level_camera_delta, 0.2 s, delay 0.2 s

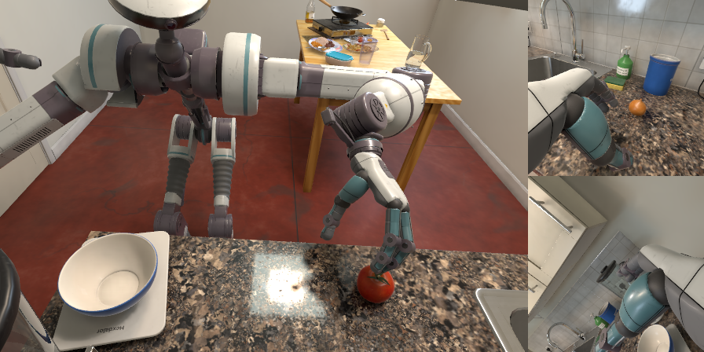R -379 185 425, 95 8 -31, -30 -11 -95, 119, tips 21 -14 152, 30 130 154, 6 130 155. L 179 435 350, -39 76 -52, -65 18 74, 86, tips 21 -5 153, 30 -111 155, 6 -111 155. Camera 1453, 3 63 77, 100 -5 0

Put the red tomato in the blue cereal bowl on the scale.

R500500500 L568509506508480507501t500500500i500500500m500500500
